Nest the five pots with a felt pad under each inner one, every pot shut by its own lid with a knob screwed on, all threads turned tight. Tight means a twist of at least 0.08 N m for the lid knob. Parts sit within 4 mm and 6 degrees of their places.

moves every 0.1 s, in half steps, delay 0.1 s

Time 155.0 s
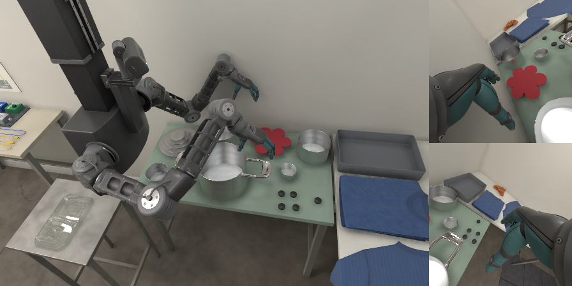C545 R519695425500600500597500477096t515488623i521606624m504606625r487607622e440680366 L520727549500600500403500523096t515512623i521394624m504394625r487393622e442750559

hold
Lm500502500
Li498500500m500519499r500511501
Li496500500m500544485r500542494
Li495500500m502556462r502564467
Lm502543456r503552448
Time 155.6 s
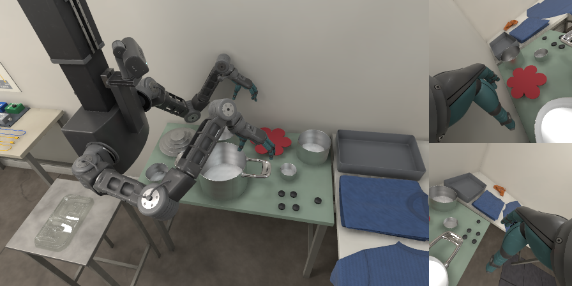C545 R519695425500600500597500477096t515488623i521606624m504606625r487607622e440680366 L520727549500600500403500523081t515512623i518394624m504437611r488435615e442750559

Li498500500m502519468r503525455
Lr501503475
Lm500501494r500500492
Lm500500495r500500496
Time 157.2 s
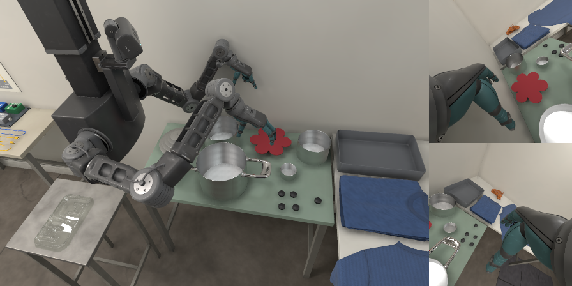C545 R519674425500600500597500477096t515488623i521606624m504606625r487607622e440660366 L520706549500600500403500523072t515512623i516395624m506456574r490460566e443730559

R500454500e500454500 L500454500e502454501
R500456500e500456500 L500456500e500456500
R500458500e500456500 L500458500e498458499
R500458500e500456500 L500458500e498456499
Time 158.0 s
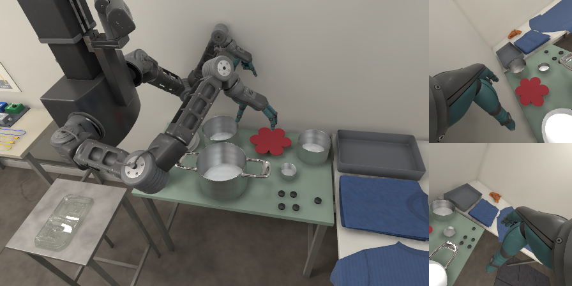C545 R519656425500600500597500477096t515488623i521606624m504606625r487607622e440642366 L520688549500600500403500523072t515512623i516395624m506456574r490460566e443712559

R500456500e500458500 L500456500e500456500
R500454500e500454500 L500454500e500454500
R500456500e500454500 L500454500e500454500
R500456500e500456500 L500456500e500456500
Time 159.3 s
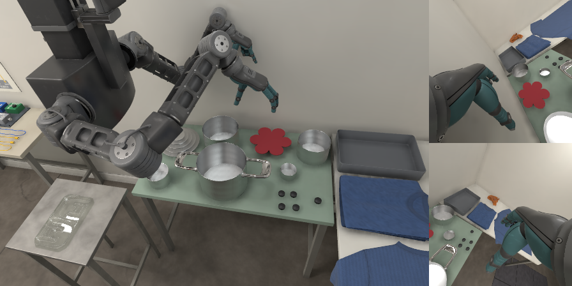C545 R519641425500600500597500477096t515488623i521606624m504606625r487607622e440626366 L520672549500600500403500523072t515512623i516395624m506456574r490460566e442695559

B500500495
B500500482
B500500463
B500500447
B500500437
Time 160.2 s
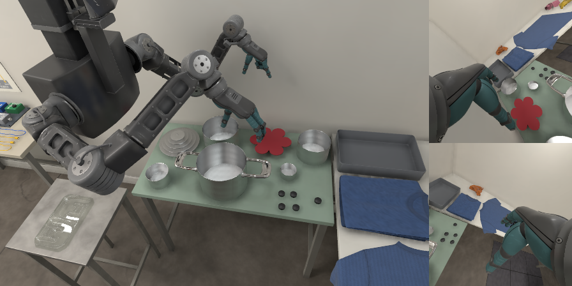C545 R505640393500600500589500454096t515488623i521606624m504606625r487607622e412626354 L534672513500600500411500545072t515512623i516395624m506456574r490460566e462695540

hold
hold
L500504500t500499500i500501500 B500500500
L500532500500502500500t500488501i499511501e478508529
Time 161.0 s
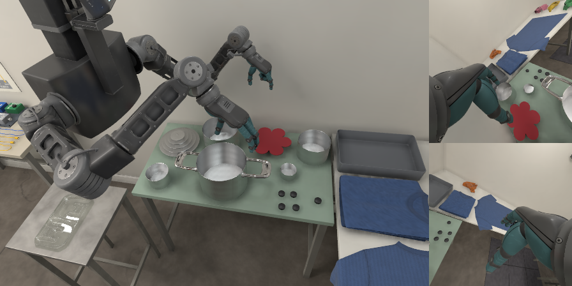C545 R502640389500600500588500452096t515488623i521606624m504606625r487607622e410626353 L535687508500600500414500552055t515501624i515405625m506456574r490460566e452699548

L502640501498510499500i500501500
L502638501498510499500
L502640501500510500500
L503638499500510500500
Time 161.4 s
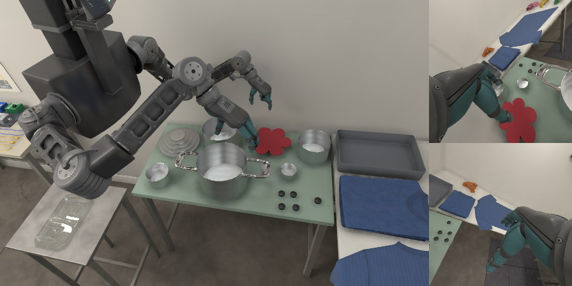C545 R502640389500600500588500452096t515488623i521606624m504606625r487607622e410626353 L536715508500600500418500558053t515500624i515407625m506456574r490460566e438705549

L503640499500510500500e461516490
L503638499501510498500e469514486
L503640499501510498500e480510485
L503638499500512500500e490506484
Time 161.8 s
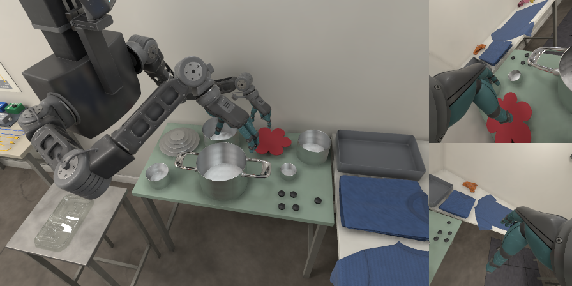C545 R502640389500600500588500452096t515488623i521606624m504606625r487607622e410626353 L536743508500600500423500564054t515500624i515407625m506456574r490460566e432707546

L502632501500510500500
L503608499501508498500
L501580498501506498500
L500544500
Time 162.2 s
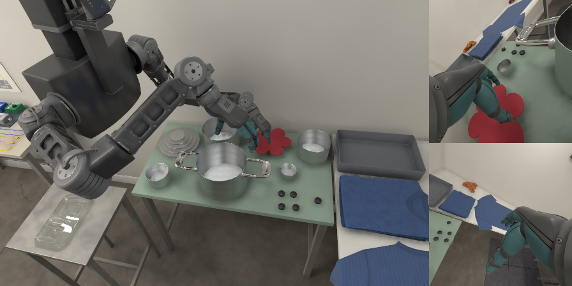C545 R502640389500600500588500452096t515488623i521606624m504606625r487607622e410626353 L537768508500600501427499569054t515500624i515407625m506456574r490460566e434708543

L500516500
hold
hold
hold
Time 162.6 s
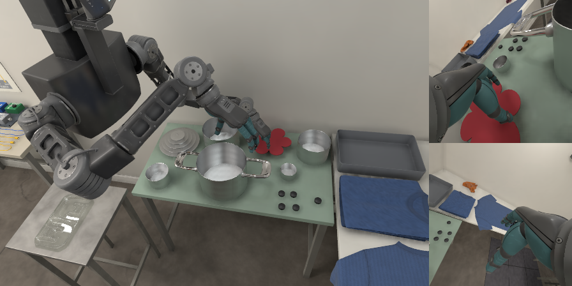C545 R502640389500600500588500452096t515488623i521606624m504606625r487607622e410626353 L537771508500600501428500569054t515500624i515407625m506456574r490460566e434708543

L502518501
L504536501498500499500
L503542499
L503532499
L501524498
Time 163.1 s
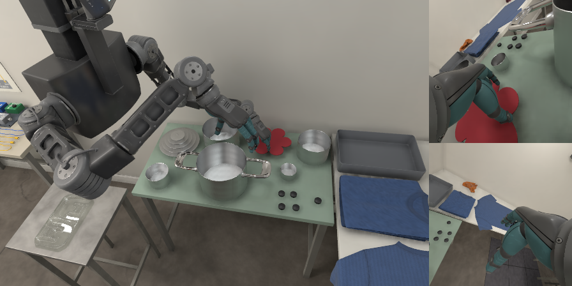C545 R502640389500600500588500452096t515488623i521606624m504606625r487607622e410626353 L537777508500600500428500569054t515500624i515407625m506456574r490460566e435708541

L500520500t500493500i500506500
L500514500t500487500i500512500
L500508500t500494500i500505500
Lt500495500i500505500
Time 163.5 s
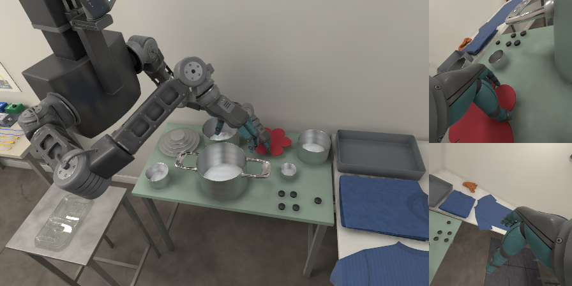C545 R502640389500600500588500452096t515488623i521606624m504606625r487607622e410626353 L537781508500600500428500569041t515492624i515415625m506456574r490460566e436708541

L500502500t500496500i500505500
Li500505500
Lt500501500i500500499
Lt500495500i500505500m500500499r500500499
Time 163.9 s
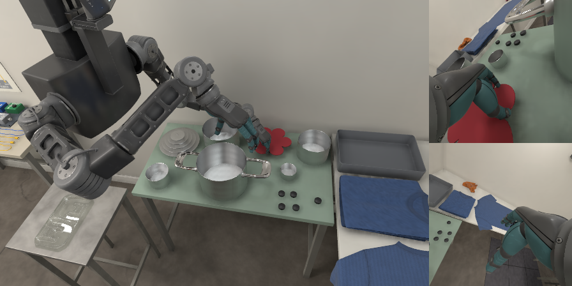C545 R502640389500600500588500452096t515488623i521606624m504606625r487607622e410626353 L537781508500600500428500569038t515490624i515417625m506456574r490460566e436708540

Lt500489499i501511499m500500497r500500497
Lt500483499i501516499
Lm500500497r500500497
Lt501483498i502517498m500500497r500500497
Lm500500497r500500497
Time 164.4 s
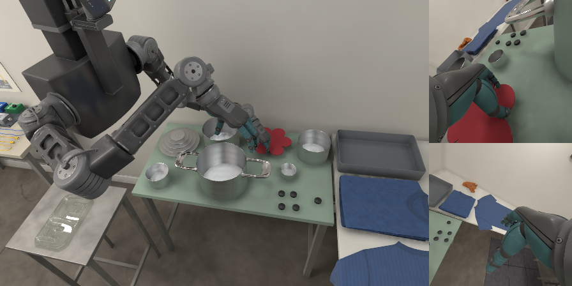C545 R502640389500600500588500452096t515488623i521606624m504606625r487607622e410626353 L537781508500600500428500569036t515488625i515419625m506456570r490460563e436708541

Lm500500497r500500497
Li501517498m500500497r500500497
hold
L490498491m500500497r500499497
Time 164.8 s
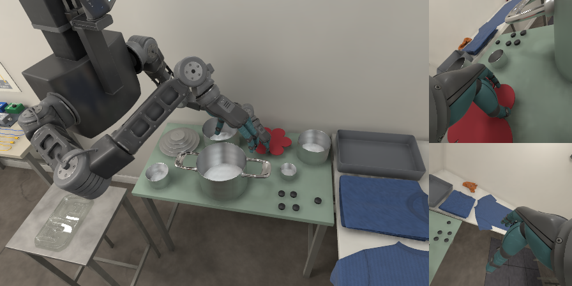C545 R502640389500600500588500452096t515488623i521606624m504606625r487607622e410626353 L537781508500600500428500569035t515488624i515419625m506456567r490460559e436708541

L474496475
L465484466m500500497
L467466466m500499498r500499499
L481434479
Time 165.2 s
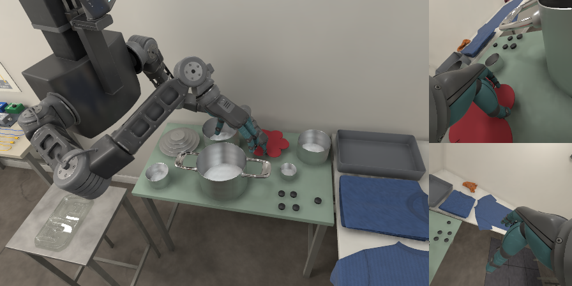C545 R502640389500600500588500452096t515488623i521606624m504606625r487607622e410626353 L532778502500600500428500569035t515488624i515419625m506456564r490459557e430709540

L490404491e480502510
L498386499r499499499
L500380500499500502500
L502380501
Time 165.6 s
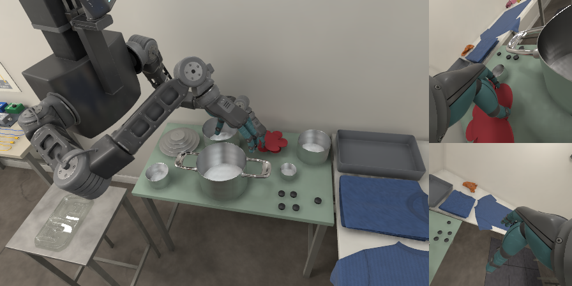C545 R502640389500600500588500452096t515488623i521606624m504606625r487607622e410626353 L531757501500600500428500569036t515488624i515419625m506455563r490457556e428709543

L502378501
L500390500
L500408500e520494504
L500440500
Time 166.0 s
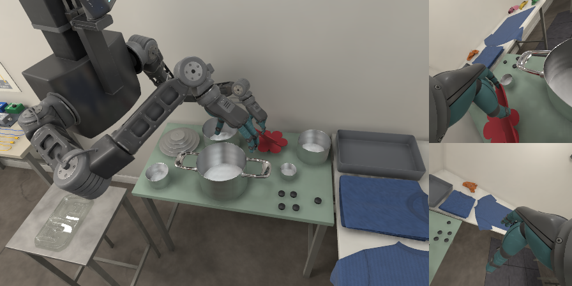C545 R502640389500600500588500452096t515488623i521606624m504606625r487607622e410626353 L531735501500600500428500569035t515488624i515420625m506455563r489457555e431707546

L501470498
hold
hold
hold
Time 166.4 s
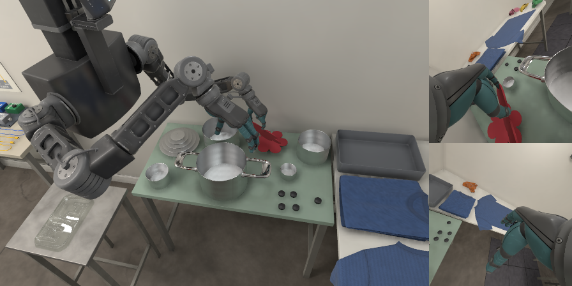C545 R502640389500600500588500452096t515488623i521606624m504606625r487607622e410626353 L531731501500600500428500569035t515487624i515420625m506455563r489457555e432707546

R500496500 L500498500
R500488500e500488500 L500488500e500486500
R500472500e500472500 L500472500e500472500
R500458500e500458500 L502456501e500458500
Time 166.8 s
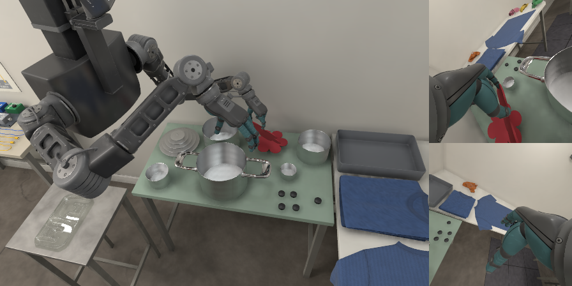C545 R502638389500600500588500452096t515488623i521606624m504606625r487607622e410623353 L531729501500600500428500569035t515487624i515420625m506455563r489457555e432705546

R500448500e500450500 L500446500e502454501
R500444500e501448503 L500444500e503452503
R500448500e502452501 L500450500e501454503
R500454500e500456500 L500456500e500456500
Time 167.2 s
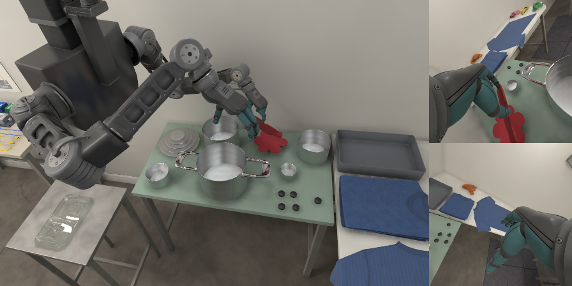C545 R502627389500600500588500452096t515488623i521606624m504606625r487607622e410613353 L531718501500600500428500569035t515487624i515420625m506455563r489457555e433695547

R500458500e500456500 L500456500e500456500
R500458500e500456500 L500458500e500456500
R500456500e500456500 L500456500e500456500
R500454500e500456500 L500456500e500456500
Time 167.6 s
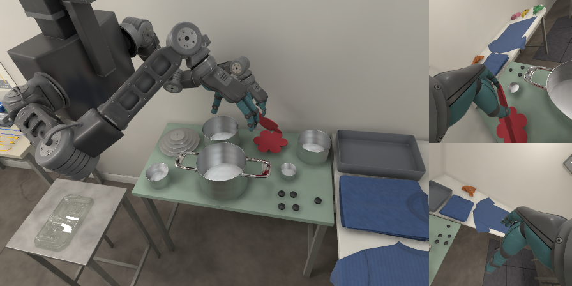C545 R502618389500600500588500452096t515488623i521606624m504606625r487607622e410604353 L531709501500600500428500569035t515487624i515420625m506455563r489457555e433687547

R500456500e500458500 L500456500e500456500
R500458500e500458500 L502458501e500456500
R500462500e499460497 L500462500e498456499
R500470500e497464497 L500470500e494458498
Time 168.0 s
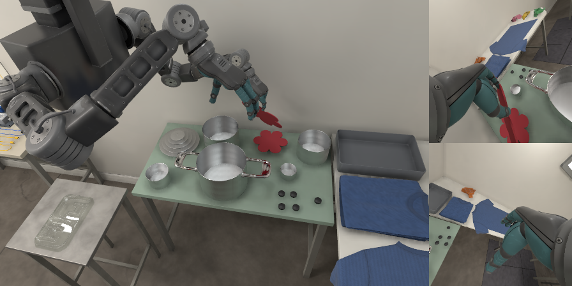C545 R502610389500600500588500452096t515488623i521606624m504606625r487607622e410596353 L531701501500600500428500569035t515487624i515420625m506455563r489457555e433678547

Re497476497 L500484500
hold
hold
hold
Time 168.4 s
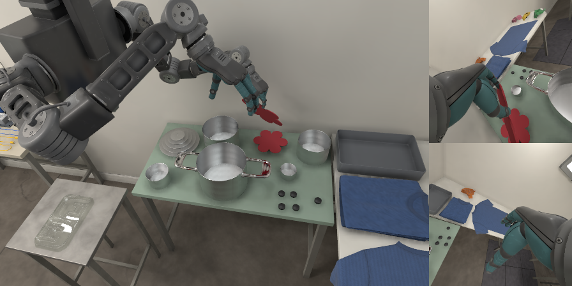C545 R502608389500600500588500452096t515488623i521606624m504606625r487607622e410593353 L531699501500600500428500569035t515487624i515420625m506455563r489457555e432675546

hold
R500498500
L489500494500504500500
L464502482500516500500
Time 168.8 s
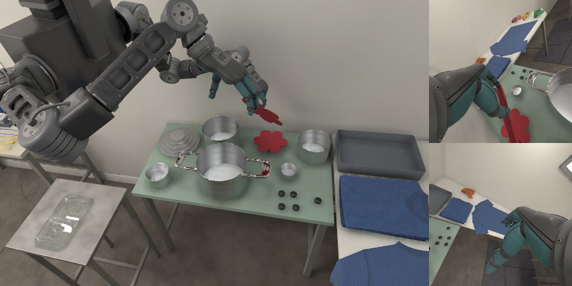C545 R502608389500600500588500452096t515488623i521606624m504606625r487607622e410593353 L530699501500600500428500570035t515487624i515420625m506455563r489457555e432675546

L433504468499532502500
R500500500 L403508454499548504500
L385508446497556503500
L376510441496560505500e460496521
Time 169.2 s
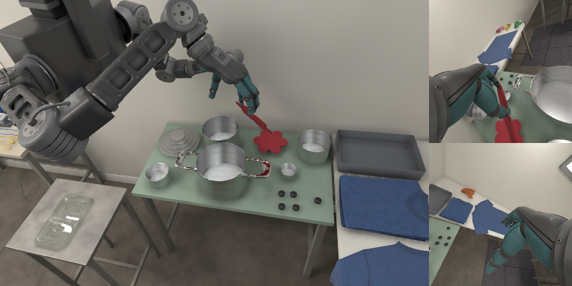C545 R502608389500600500588500452096t515488623i521606624m504606625r487607622e410593353 L513700492498600499451500587035t515487624i515420625m506455563r489457555e425674551

L376508441498560506500e468496515
L377508439498560506500e479496512
L377508439498560506500e486496512
L377510439500560506500e493498508
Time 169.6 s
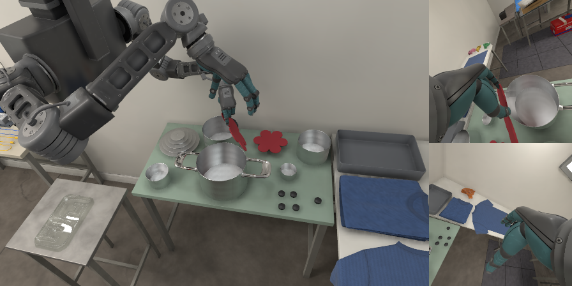C545 R502608389500600500588500452096t515488623i521606624m504606625r487607622e410593353 L488702480495600500491500600035t515487624i515420625m506455563r489457555e420673554

L387508445500556506500e499500502
L409506456500544506500
L438504470499530504500
L471502485
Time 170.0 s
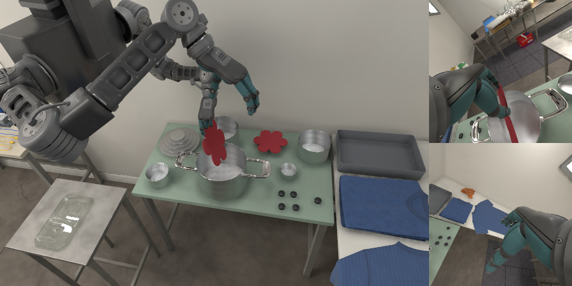C545 R502608389500600500588500452096t515488623i521606624m504606625r487607622e410593353 L471704471492600502520499598035t515487624i515420625m506455563r489457555e420673554

hold
L500500500500500500500
hold
hold
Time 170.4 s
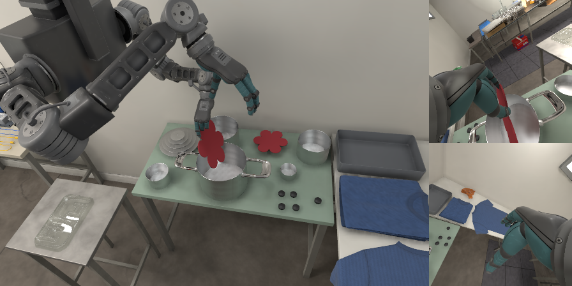C545 R502608389500600500588500452096t515488623i521606624m504606625r487607622e410593353 L468704470492600502524500597035t515487624i515420625m506455563r489457555e420673554

hold
L529502495
L556508489
L572524485
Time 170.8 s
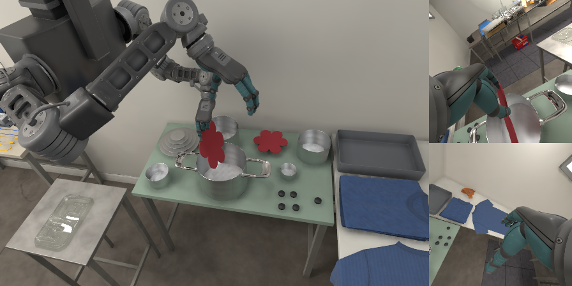C545 R502608389500600500588500452096t515488623i521606624m504606625r487607622e410593353 L474705469492600502524500597035t515487624i515420625m506455563r489457555e424674552

L563548487
L538580491e512508475
L516602495e492508479
L501616498500500500500e483508482
